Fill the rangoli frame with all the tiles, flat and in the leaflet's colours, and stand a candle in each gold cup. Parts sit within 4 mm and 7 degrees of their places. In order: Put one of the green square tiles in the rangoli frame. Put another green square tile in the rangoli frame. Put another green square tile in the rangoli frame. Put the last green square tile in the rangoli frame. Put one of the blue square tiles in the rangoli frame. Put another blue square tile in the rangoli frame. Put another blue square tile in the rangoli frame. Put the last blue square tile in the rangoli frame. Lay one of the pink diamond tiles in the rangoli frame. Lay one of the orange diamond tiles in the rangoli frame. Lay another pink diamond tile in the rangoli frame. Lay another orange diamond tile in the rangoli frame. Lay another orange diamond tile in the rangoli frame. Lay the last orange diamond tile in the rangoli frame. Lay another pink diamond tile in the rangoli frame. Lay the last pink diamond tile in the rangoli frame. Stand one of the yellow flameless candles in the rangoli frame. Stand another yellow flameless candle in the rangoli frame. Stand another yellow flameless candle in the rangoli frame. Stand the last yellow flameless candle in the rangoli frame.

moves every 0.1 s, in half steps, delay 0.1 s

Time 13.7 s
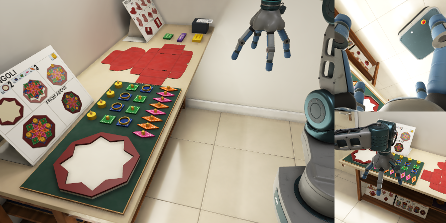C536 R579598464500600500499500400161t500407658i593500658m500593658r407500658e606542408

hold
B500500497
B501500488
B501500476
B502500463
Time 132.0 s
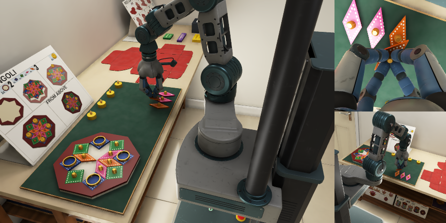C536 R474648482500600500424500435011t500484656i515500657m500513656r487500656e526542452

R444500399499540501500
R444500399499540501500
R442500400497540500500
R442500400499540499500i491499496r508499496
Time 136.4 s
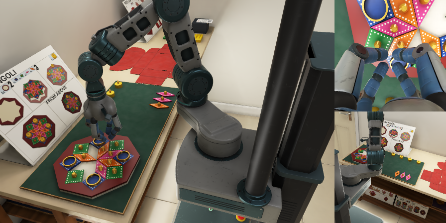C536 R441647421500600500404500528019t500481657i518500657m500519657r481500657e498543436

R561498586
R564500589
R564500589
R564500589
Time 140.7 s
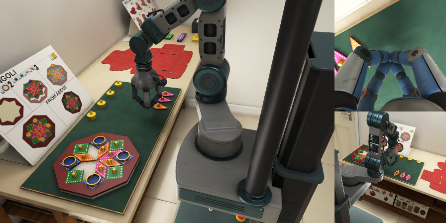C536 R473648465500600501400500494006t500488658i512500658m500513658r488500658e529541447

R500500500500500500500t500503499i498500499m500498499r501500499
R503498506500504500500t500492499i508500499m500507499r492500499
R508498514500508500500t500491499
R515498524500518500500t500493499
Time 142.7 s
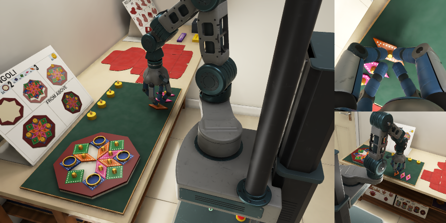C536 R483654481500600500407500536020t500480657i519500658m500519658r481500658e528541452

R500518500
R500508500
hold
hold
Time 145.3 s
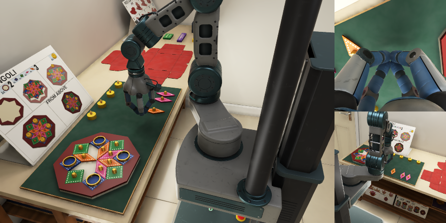C536 R468648455500600500401500488004t500489659i511500659m500511659r489500659e525541445

R511498517500508500500t500498499i501500498m500501498r499500498
R522498534500518500500t500493500i507500499m500507499r493500499
R529502547500526500500t500492500i508500500m500508500r492500500
R534506556500532500500i506500500m500507500r494500500
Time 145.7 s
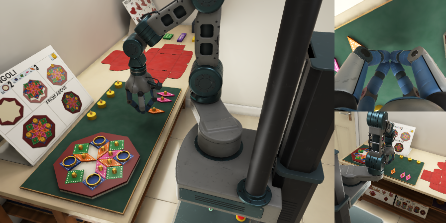C536 R471648460500600500400500497011t500485658i515500657m500514658r485500657e528541446

R536508560500532500500e517502514
R532508553500526500500e512502516
R525510540500518500500
R514506523
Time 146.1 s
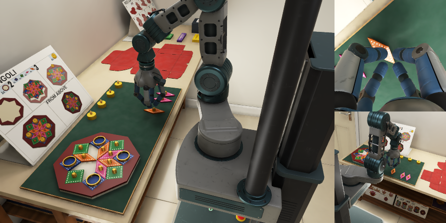C536 R478649472500600500401500517021t500480658i519500658m500520658r481500658e530541449

hold
R501500501
hold
hold
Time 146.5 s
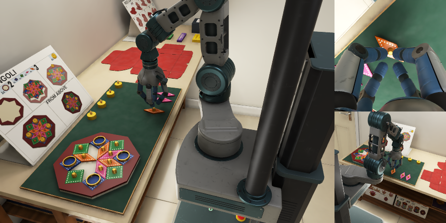C536 R479650474500600500402500519021t500480658i519500658m500520658r481500658e530541449

R500512500
R500524500
R500532500500502500500
R500532500
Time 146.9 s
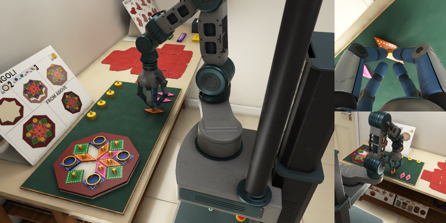C536 R479653474501600500402501519021t500480658i519500658m500520658r481500658e528541450

R500526500
R500518500
R500510500
hold
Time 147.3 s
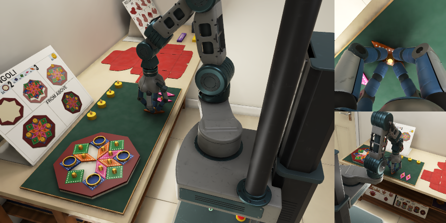C536 R479658474500600500402500520020t500480658i519500658m500519657r481500658e524542451

hold
Rt500505500i495500500m500495500r505500500
hold
Rt500505500i499500500m500495500r501500500
Rt500501500i500500499m500495500
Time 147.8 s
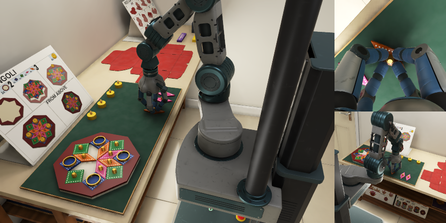C536 R479658474500600500402500520013t500484658i519500659m500516658r482500659e524542451

Rm500497500
Rt500504498i492500497m500496498r508500497
Rt500508496i488500495m500492495r512500495
Ri489500495m500491495
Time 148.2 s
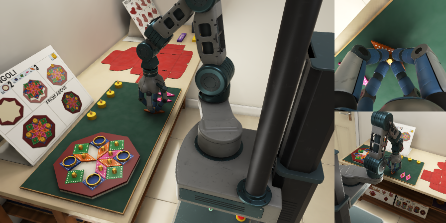C536 R479658474500600500402500520011t500484658i515500657m500514657r485500657e524542451

R497496494500496500500i492500496
R493484487500490500500
R485470473500480500500
R475456457500470500500
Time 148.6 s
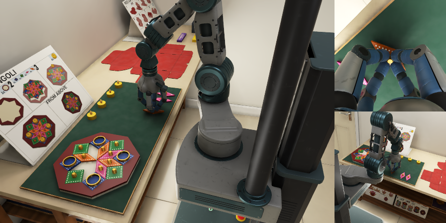C536 R477655471500600500401500513010t500485657i515500657m500514657r486500657e526541450

R463456441500464500500t500506498i493500497m500492496r507500497
R455468427500462500500t500507497i492500496r508500496
R449482419499462499500
R449492416499460499500
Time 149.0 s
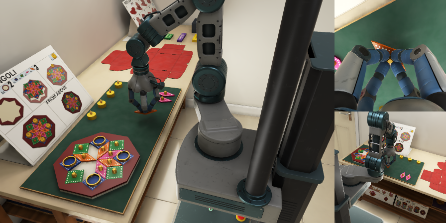C536 R470648459500600501401500489010t500485658i515500657m500514657r486500657e527541447

R449498416499460501500
R449500416499462501500t500505498i495500498m500494497r505500498
R448500414500462500500
R448500414500460500500
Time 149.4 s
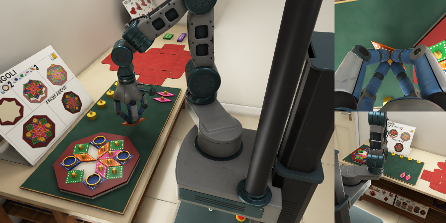C536 R458648439500600501409500458011t500485658i515500657m500514657r485500657e516541443

R449500416499460501500
R449500416499462501500
R449500416500462500500e442512472
R448500414500460500500
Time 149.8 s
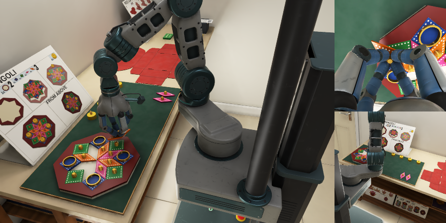C536 R447648420500600501425501434011t500485658i515500657m500514657r485500657e504542438

R450500417499460501500
R448500414499462501500t500506497i493500497r506500497
R450500417499462501500
R453500423499462501500
